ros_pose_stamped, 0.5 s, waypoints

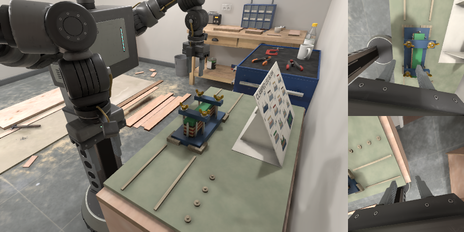R 441 -390 255, 0 0 -100, -20 -98 0, 50. L 436 172 279, 0 0 -100, 96 -29 0, 54. Base. Camera 752 -627 600, -40 74 -54, 89 46 -2
right_pose: {position: {x: 0.4408, y: -0.3895, z: 0.2551}, orientation: {x: 0.995, y: -0.102, z: 0.000, w: 0.000}}
right_gripper: {position: 0.0499}
left_pose: {position: {x: 0.4362, y: 0.1721, z: 0.2793}, orientation: {x: 0.803, y: 0.595, z: 0.000, w: 0.002}}
left_gripper: {position: 0.0540}
base: {forward: 0.0000, left: 0.0000, turn_left: 0.000}

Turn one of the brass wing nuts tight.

right_pose: {position: {x: 0.4408, y: -0.3898, z: 0.2553}, orientation: {x: 0.995, y: -0.102, z: 0.000, w: 0.000}}
left_pose: {position: {x: 0.4462, y: 0.1955, z: 0.2525}, orientation: {x: 0.443, y: 0.896, z: 0.000, w: 0.002}}
base: {forward: -0.0001, left: 0.0000, turn_left: 0.000}
